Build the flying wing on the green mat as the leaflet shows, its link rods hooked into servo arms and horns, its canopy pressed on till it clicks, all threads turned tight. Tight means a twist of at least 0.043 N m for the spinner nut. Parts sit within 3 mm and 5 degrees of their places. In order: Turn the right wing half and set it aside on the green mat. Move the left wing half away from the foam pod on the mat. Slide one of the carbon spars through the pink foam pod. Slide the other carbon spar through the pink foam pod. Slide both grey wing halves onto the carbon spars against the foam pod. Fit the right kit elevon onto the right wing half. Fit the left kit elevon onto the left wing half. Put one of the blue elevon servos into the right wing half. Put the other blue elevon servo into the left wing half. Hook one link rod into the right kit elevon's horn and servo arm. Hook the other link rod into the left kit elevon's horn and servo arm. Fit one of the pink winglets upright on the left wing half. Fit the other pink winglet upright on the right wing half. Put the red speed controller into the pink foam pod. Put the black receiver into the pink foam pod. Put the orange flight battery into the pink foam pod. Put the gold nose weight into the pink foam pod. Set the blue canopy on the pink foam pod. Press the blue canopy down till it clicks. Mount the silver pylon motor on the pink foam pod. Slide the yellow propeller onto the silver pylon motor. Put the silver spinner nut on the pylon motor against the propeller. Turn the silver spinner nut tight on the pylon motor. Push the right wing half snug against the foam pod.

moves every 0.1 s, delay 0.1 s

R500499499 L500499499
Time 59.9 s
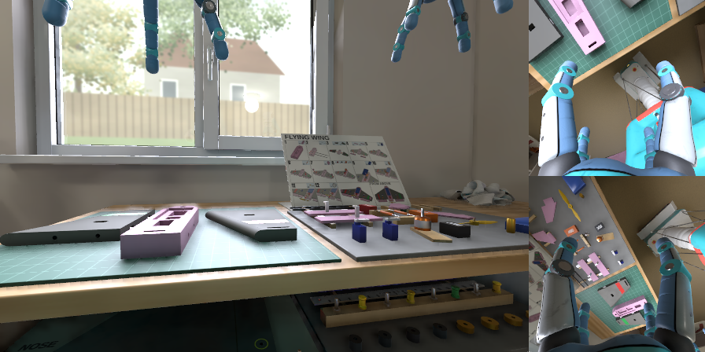C501 R569444339500600500409500457126t500427623i572500623m500572623r428500623e609425290 L469464305500600499590500543126t500573623i573500623m500427623r427500623e425424250 E475502

E510500
E536500
E567500
E590500
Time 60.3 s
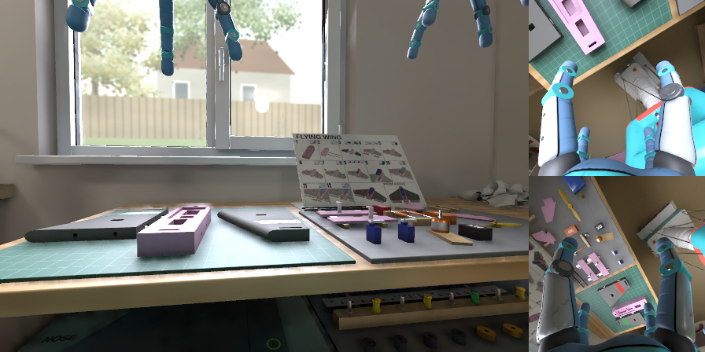C501 R577444333500600500406500465126t500427623i572500623m500572623r428500623e614425281 L475464308500600499593500536126t500573623i573500623m500427623r427500623e427424256 E480502

E592500
E573500
hold
hold
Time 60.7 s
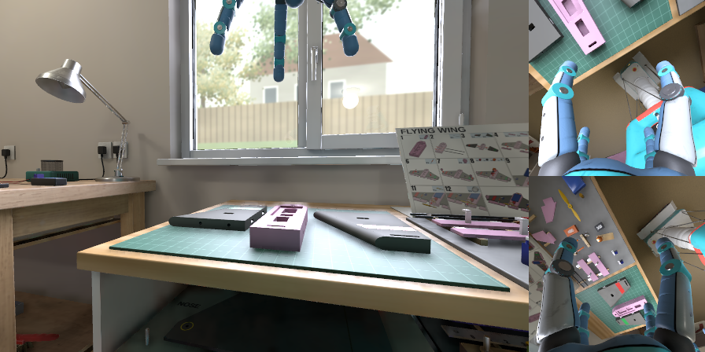C501 R610444299500600500400500500126t500427623i572500623m500572623r428500623e626425238 L506464311500600499600500500126t500573623i573500623m500427623r427500623e443424280 E501502

hold
hold
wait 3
R500497499 L500497499
R500492498e499493498 L500492498e500499503
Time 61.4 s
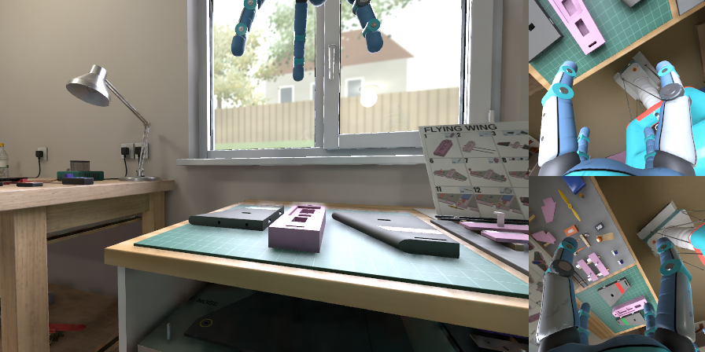C501 R613444295500600500400500504126t500427623i572500623m500572623r428500623e626425233 L509464311499600499600500496126t500573623i573500623m500427623r427500623e445424282 E503502

R500485498e499486497 L500485498e499495505
R500478498501500500500e500480498 L500478498e500490504
R500474498e499478500 L500474499e502486502
R500472499e498477501 L500472499e503485501
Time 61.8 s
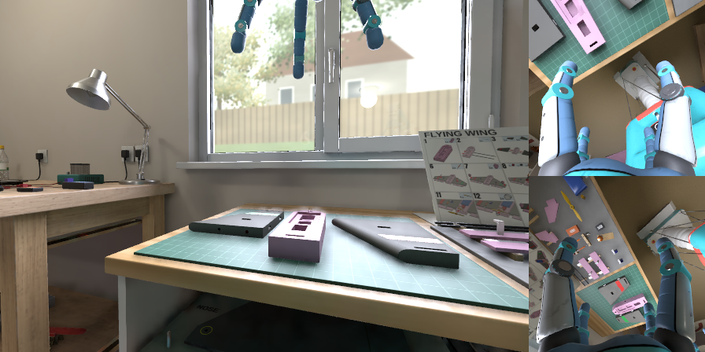C501 R613443294500600500400500504126t500427623i572500623m500572623r428500623e626425232 L509464310499600499600501496126t500573623i573500623m500427623r427500623e445426283 E503502

R500475499e498478501 L500475499e502484500
R500478499e499480500 L500478500501500500500e501484500
R500479499e500480500 L500479499e501484500
R500479499e500480500 L500479499500500500500e501484501
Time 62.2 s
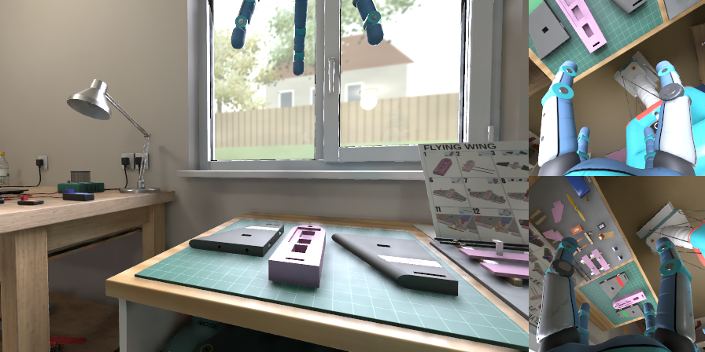C501 R613442294500600500400500504126t500427623i572500623m500572623r428500623e625424232 L509462310499600500600501496126t500573623i573500623m500427623r427500623e446429283 E503502

R500480500e500480500 L500480500e501484501
R500479500e499479500 L500479500e501484500
R500479500e499480500 L500479499e501483500
R499479499e500480501 L500479499e501484500
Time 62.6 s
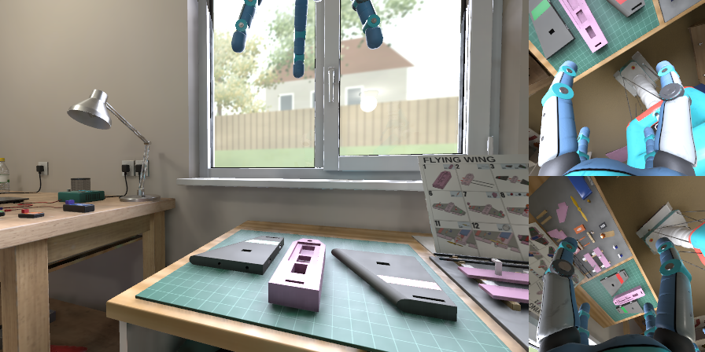C501 R613442295500600500400500504126t500427623i572500623m500572623r428500623e625425232 L509463311499600500600501496126t500573623i573500623m500427623r427500623e446431284 E503502

R500480499e500481500 L500480500e501485501
R500482500e500481500 L500482500e501486502
R500487500500500500500e502483499 L500487500e499488504
Le499495504
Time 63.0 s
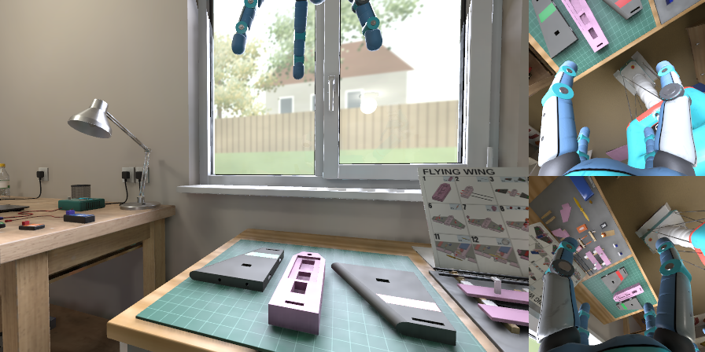C501 R613443295500600500400500504126t500427623i572500623m500572623r428500623e624425233 L509464311499600500600501496126t500573623i573500623m500427623r427500623e447433284 E503502

hold
hold
hold
hold
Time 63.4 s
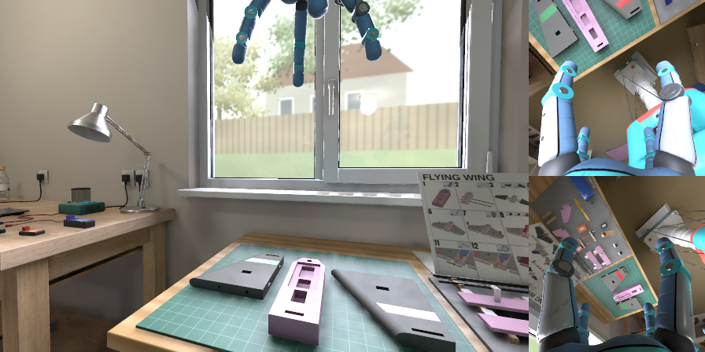C501 R613445295500600500400500504126t500427623i572500623m500572623r428500623e625426232 L509466311499600500600501496126t500573623i573500623m500427623r427500623e446435285 E503502

hold
Li503500499r497500499
Li511500495r489500495
R500498499 Li514500492r486500492
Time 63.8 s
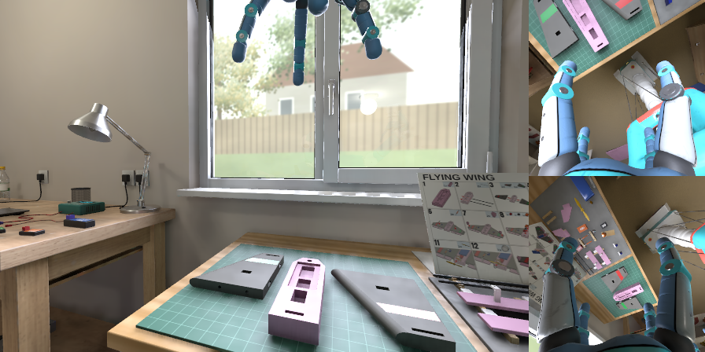C501 R613445295500600500400500504126t500427623i572500623m500572623r428500623e625426232 L509466311499600500600501496126t500573623i574500623m500427623r426500623e447435285 E503502

Li518500488r482500488
hold
Li510500493r490500493
Li505500496r495500496
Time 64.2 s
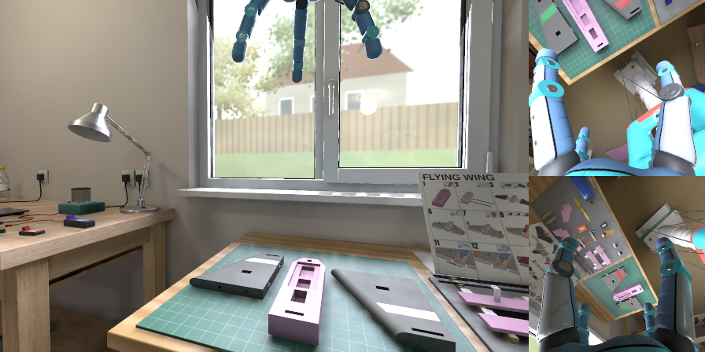C501 R613445295500600500400500504126t500427623i572500623m500572623r428500623e625426232 L509466311499600500600501496126t500573623i592500612m500427623r408500612e447435285 E503502

hold
hold
B502500494
B506500481
B511499465
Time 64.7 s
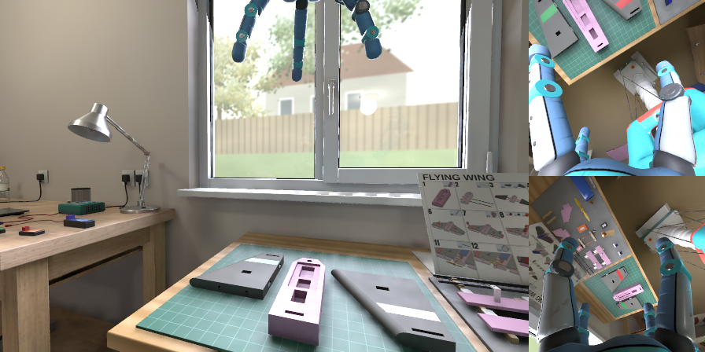C501 R613445295500600500400500504126t500427623i572500623m500572623r428500623e625426232 L509466311499600500600501496126t500573623i596500609m500427623r404500609e447435285 E503501

R501499498 B516498452
L502499500 B520497444
R502499501 L502499501499500500500 B522496438
B524494436
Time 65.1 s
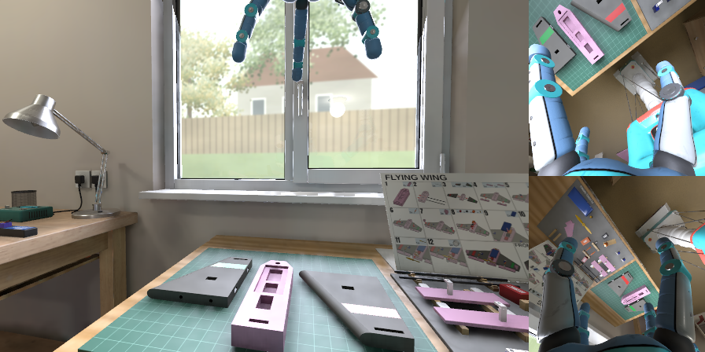C501 R613445295500600500400500504126t500427623i572500623m500572623r428500623e625426232 L510466311499600500600501496126t500573623i596500609m500427623r404500609e447435285 E503501

B525492441
B525489450
B523488454
B520486461
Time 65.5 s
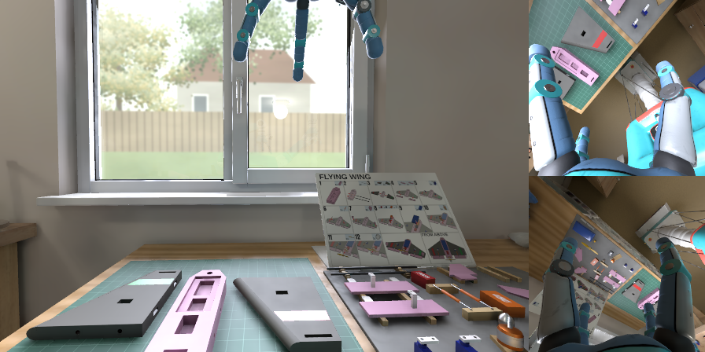C501 R614445295500600500400500504126t500427623i572500623m500572623r428500623e625426232 L510466311499600499600500496126t500573623i596500609m500427623r404500609e447435285 E503502

B516484473
B512482486
R499499500 L499499500 B509481498
R498498499
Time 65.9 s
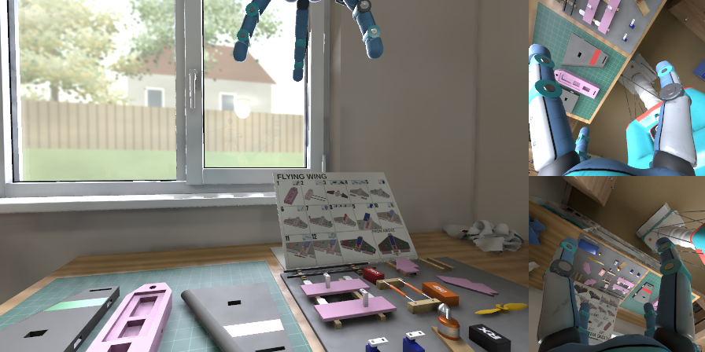C502 R614445295500600500400500504126t500427623i572500623m500572623r428500623e625426232 L510466311499600499600501496126t500573623i596500609m500427623r404500609e447435285 E503502

L499498497
hold
hold
hold
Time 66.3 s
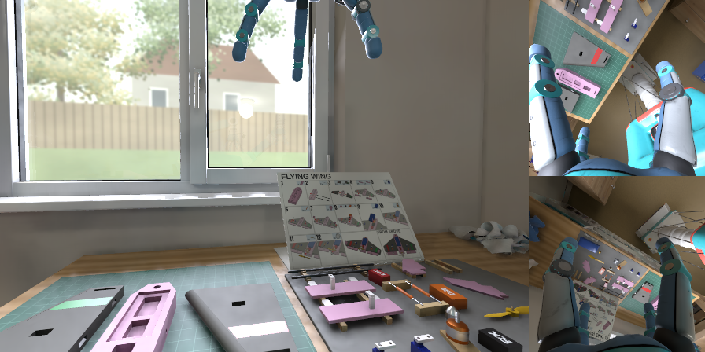C501 R613445295500600500400500504126t500427623i572500623m500572623r428500623e625426232 L509466311500600499600500496126t500573623i596500609m500427623r404500609e447435285 E503502

hold
hold
R500498497500500500500
hold
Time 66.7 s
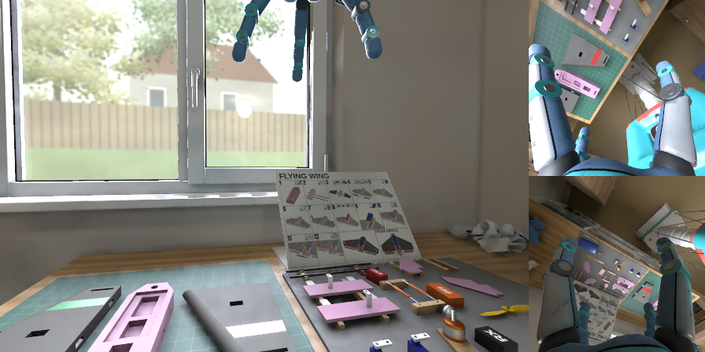C502 R613445295500600500400500504126t500427623i572500623m500572623r428500623e625426232 L509466311500600499600500496126t500573623i596500609m500427623r404500609e447435285 E503502

hold
L497490501t500498500m500502500e500493495 B500500500
L492483502t500490503i499500501m500515504r501500501e498488492
L479496502500500500500t500498500i501500500m500502500r499500500e480495501
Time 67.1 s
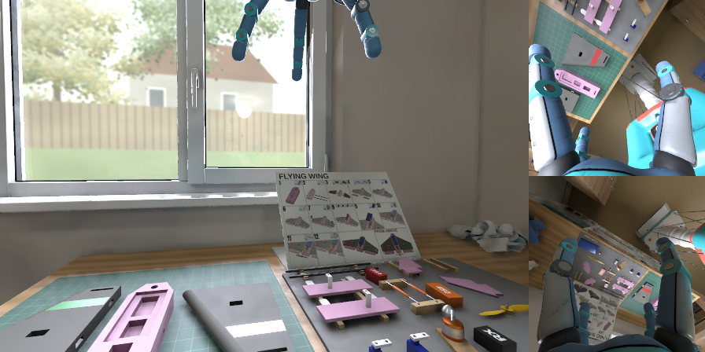C502 R613445296500600499400500504126t500427623i572500623m500572623r428500623e625426232 L509464312500600499600500496126t500572623i596500609m500428623r404500609e447434283 E503502

R499498501 L464519511499499499500t500489503i498500501m500517504r502500501
R497500507 L454535520498499499500t500503499i500500499m500496499r500500499
R497499503500499500500 L453537517498500499500i501500499m500495498r499500499
R500498496 L455536511t500506498m500491497
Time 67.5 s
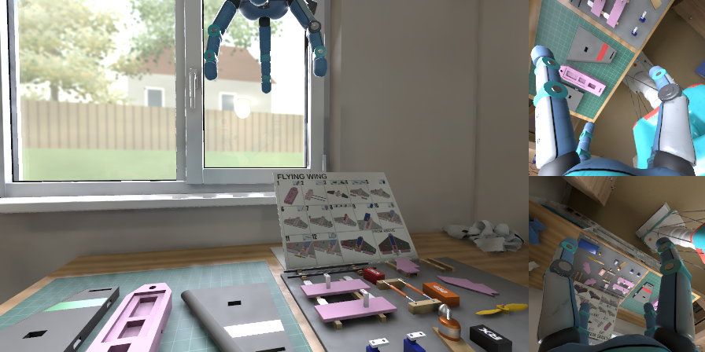C502 R613445296500600500400500504126t500427623i572500623m500572623r428500623e625426232 L495471316500600498600500497111t500564626i593500611m500439626r407500611e432436287 E503502

R501498494 L457536511499500500500
R501499497500501500500 L456537516498500499500
L456538518498500499500
R501499499 L456537516
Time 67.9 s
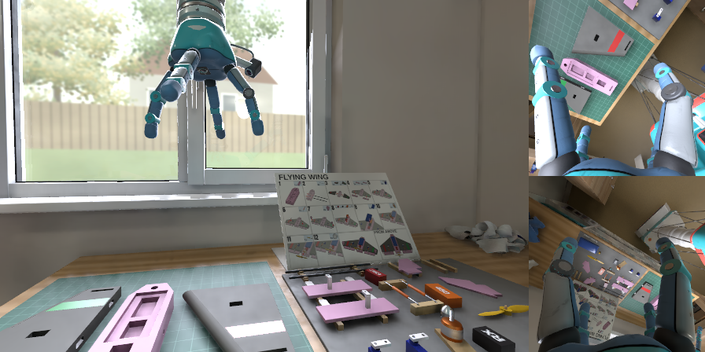C501 R613445295500600500400500504126t500427623i572500623m500572623r428500623e625426233 L476487322502600495600498497126t500570624i595500610m500431624r405500610e413446290 E503501

L456536514499500500500e467519495
R500498497 L455537514498499500500e470518494
L455537516
L455537516499500499500
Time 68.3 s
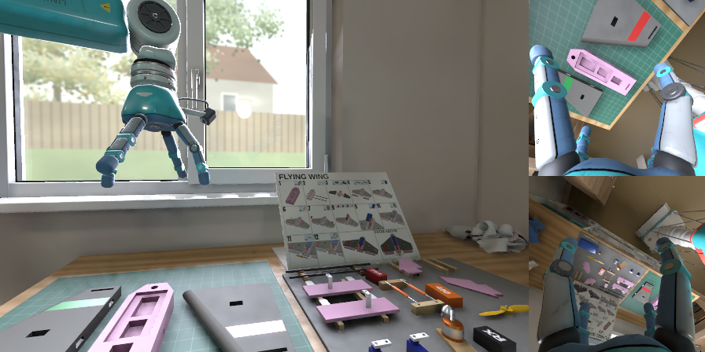C501 R613445295500600500400500504126t500427623i572500623m500572623r428500623e625426232 L456504329502600493600498498126t500570624i595500610m500431624r405500610e398454288 E503502

L455537515499500499500
L455537515498500499500
L455537516
L455537516499499500500
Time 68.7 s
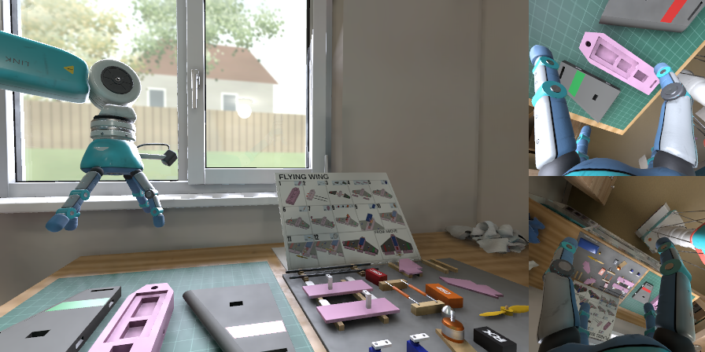C501 R613445295500600500400500504126t500427623i572500623m500572623r428500623e625426232 L437521335504599490600496498126t500570624i595500610m500431624r405500610e388464285 E503502

L457537515499499500500
L462535513499500500500
L468532511
L479530507500500500500
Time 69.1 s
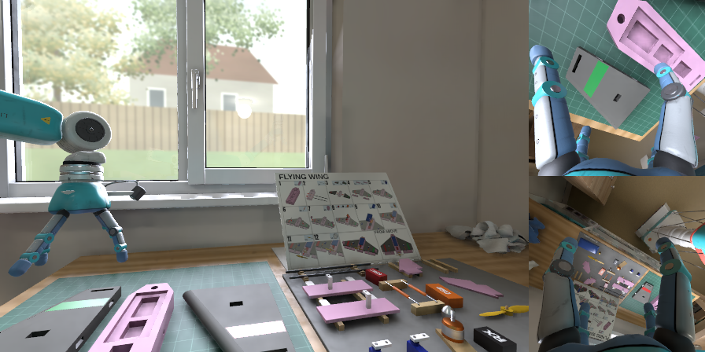C501 R613445295500600500400500504126t500427623i572500623m500572623r428500623e625426232 L418538341505599488600495499126t500570624i595500610m500431624r405500610e384473284 E503502

L489529503
L496525500500500500500
L499519500
L500510500
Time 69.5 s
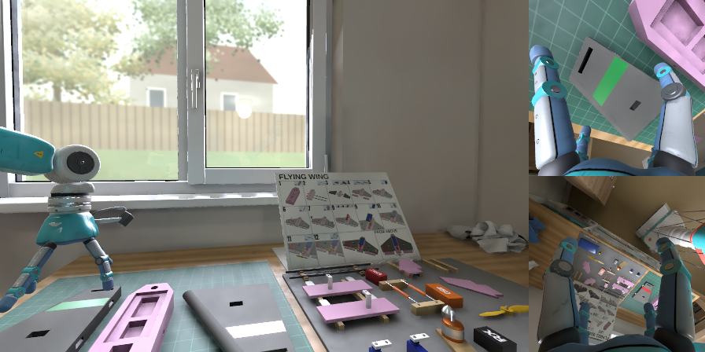C501 R613445295500600500400500504126t500427623i572500623m500572623r428500623e625426232 L412551343505599488600495498126t500570624i595500610m500431624r405500610e384480284 E503502

hold
hold
hold
L500498499
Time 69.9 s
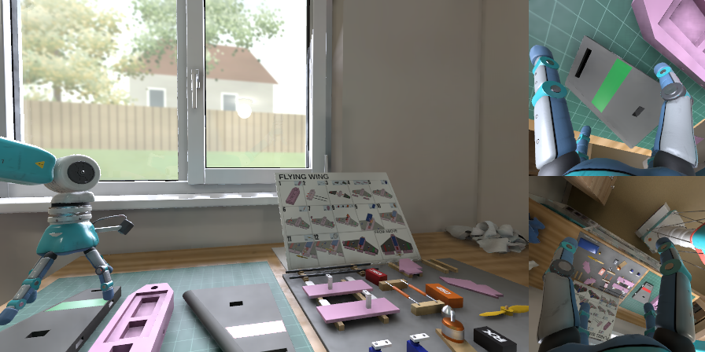C501 R613445295500600500400500504126t500427623i572500623m500572623r428500623e625426232 L412554343505599488600495498126t500570624i595500610m500431624r405500610e384482285 E503502

hold
L500497499
hold
hold
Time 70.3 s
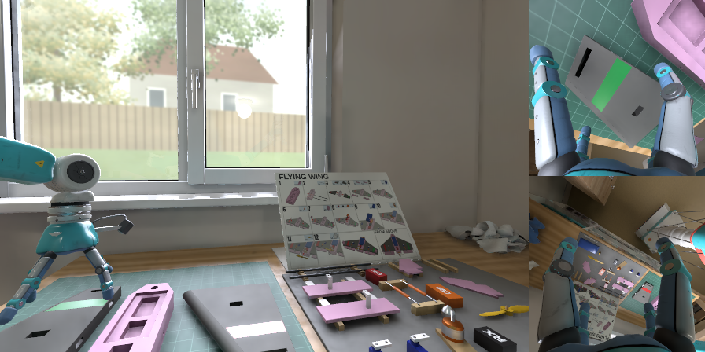C501 R613445295500600500400500504126t500427623i572500623m500572623r428500623e625426232 L412553343505599488600495498126t500570624i595500610m500431624r405500610e384481285 E503502

L500498499
hold
L500500499
L500507499
L500515499499500500500
L500517499
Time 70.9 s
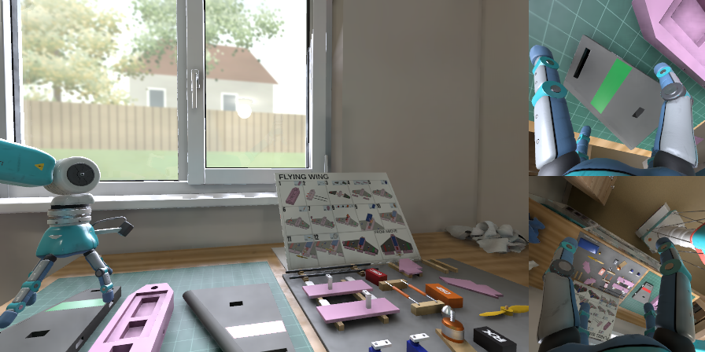C501 R613445295500600500400500504126t500427623i572500623m500572623r428500623e625426232 L412556343505599488600495499126t500570624i595500610m500431624r405500610e384482285 E503502

L500514500499501500500
L500508500
hold
hold
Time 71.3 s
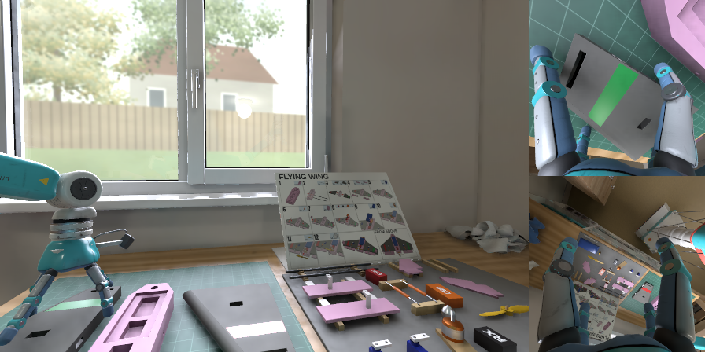C501 R613445295500600500400500504126t500427623i572500623m500572623r428500623e625426232 L412561343505599486600495498126t500570624i595500610m500431624r405500610e386486286 E503502

Lt500496500i501500499m500503500r499500499
Lt500495500m500504500
Lm500504500
Lt500497499m500504499
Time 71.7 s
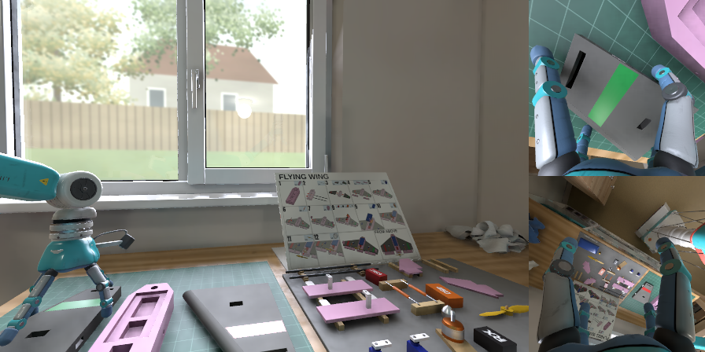C501 R613445295500600500400500504126t500427623i572500623m500572623r428500623e625426232 L412561343505599486600495498119t500566624i595500610m500434624r405500610e386486286 E503502

Lt500498499m500504499
Lt500497500m500504500
Lt500497500m500505500
Lt500497500m500505500
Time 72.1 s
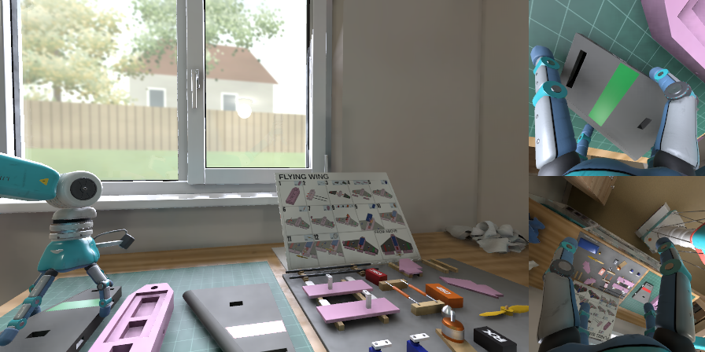C501 R613445295500600500400500504126t500427623i572500623m500572623r428500623e625426232 L412561343505599486600495498111t500563623i595500610m500438623r405500610e386486286 E503502

Lt500500501m500501500
Lt500497501i500500499m500506501r500500499
Li499500501r501500501
Lt500495500i498500502m500507501r502500502
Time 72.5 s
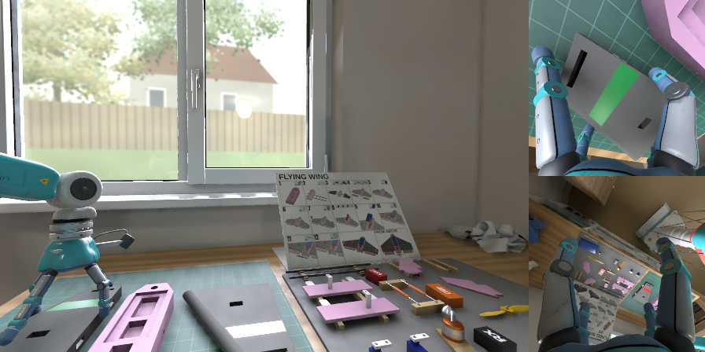C501 R613445295500600500400500504126t500427623i572500623m500572623r428500623e625426232 L412561343505599486600495498109t500562624i593500611m500440623r407500611e386486286 E503502

Li498500501r502500501
hold
Li499500501m500507501r501500501
Li496500503r504500503
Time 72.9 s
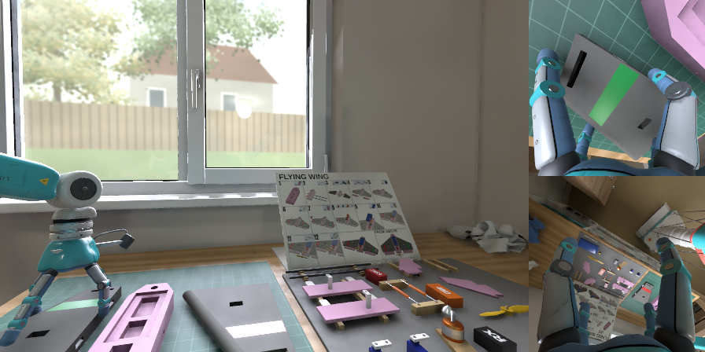C501 R613445295500600500400500504126t500427623i572500623m500572623r428500623e625426232 L412561343505599486600495498107t500561623i590500613m500441623r410500613e386486286 E503502

hold
Lt500496501i498500501r502500501
Li499500501r501500501
Li499500501r501500501
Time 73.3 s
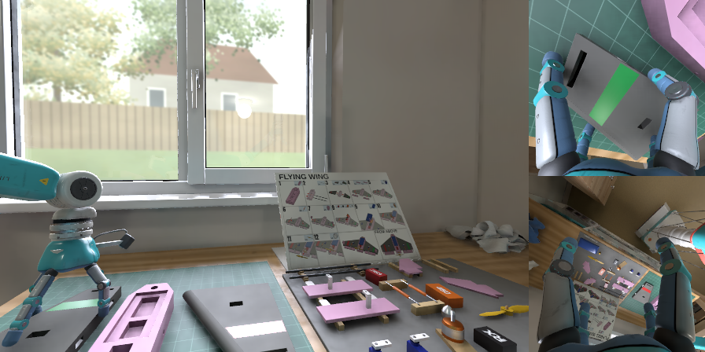C501 R613445295500600500400500504126t500427623i572500623m500572623r428500623e625426232 L412561343505599486600495498106t500561623i587500615m500441623r413500615e386486286 E503502

hold
Li501500499r499500499
hold
hold
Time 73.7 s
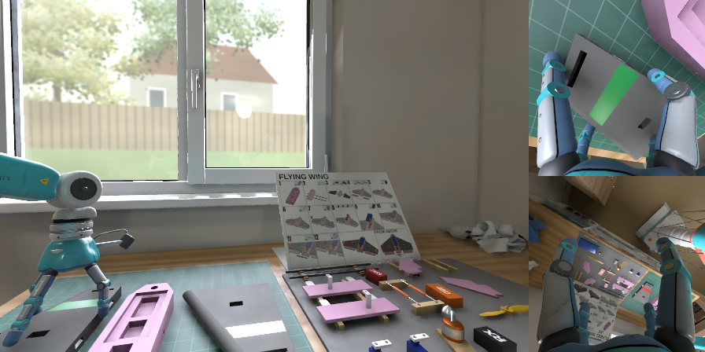C501 R613445295500600500400500504126t500427623i572500623m500572623r428500623e625426232 L412561343505599486600495498106t500561623i588500616m500442623r413500616e386486286 E503502

L500496499i499500500r501500500
L500494499
L500492499t500496500i498500502r502500502
L500492499
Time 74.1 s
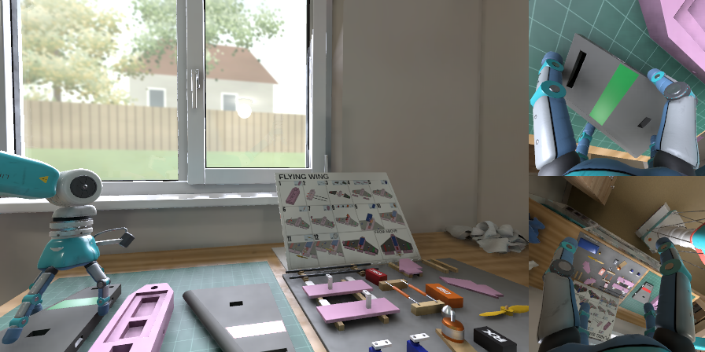C501 R613445295500600500400500504126t500427623i572500623m500572623r428500623e625426232 L412560343505599486600495498105t500560623i587500615m500442624r413500616e386485286 E503502

L500493500
L500492500i502500499m500506500r498500498
L499483499
L499473496500502500500
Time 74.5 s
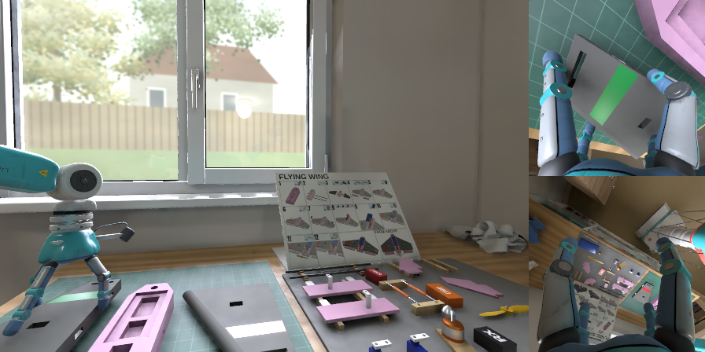C501 R613445295500600500400500504126t500427623i572500623m500572623r428500623e625426232 L412557343505599486600495498104t500560623i588500615m500443623r413500616e386484286 E503502

L500467487500510499500
L499466476500519499500
L497476468500525500500
L497488463500528500500t500495501m500506501r495500497
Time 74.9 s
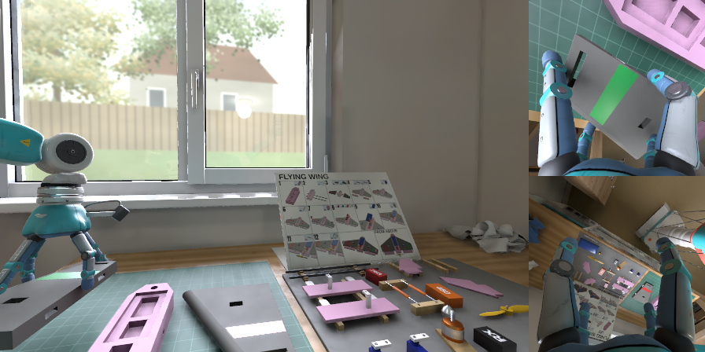C501 R613445295500600500400500504126t500427623i572500623m500572623r428500623e625426232 L411544336503599486597494478104t500560623i588500615m500443623r414500617e380477281 E503502

L497496461500529500500
L497498461500529500500
L497499461499530499500
L497499462499530499500m500507500r501500500
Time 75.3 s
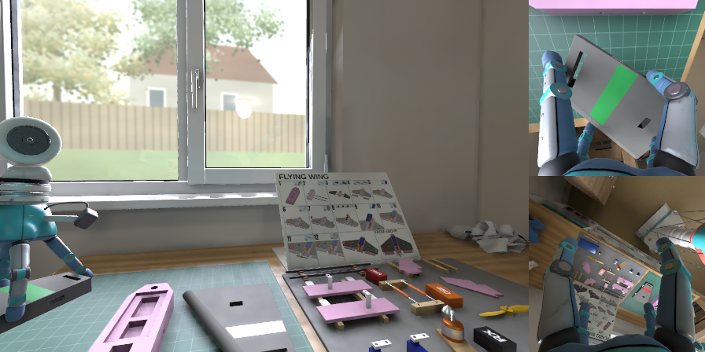C501 R613445295500600500400500504126t500427623i572500623m500572623r428500623e625426232 L410542320497599486579494439103t500559624i588500615m500443623r410500614e371472272 E503502

L497499462500529500500
L497499461500529500500r502500501
L497499461500529500500m500506500r503500502
L497500461500529500500e488491477
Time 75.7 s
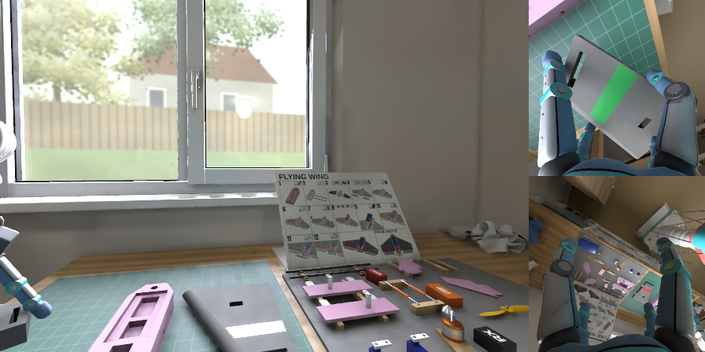C501 R613445295500600500400500504126t500427623i572500623m500572623r428500623e625426232 L409542303492599488544493411102t500559624i588500615m500444623r412500615e364470262 E503502

L497502462500528500500e490491478
L497506465499526500500
L498516474499520500500
L499524484500512500500
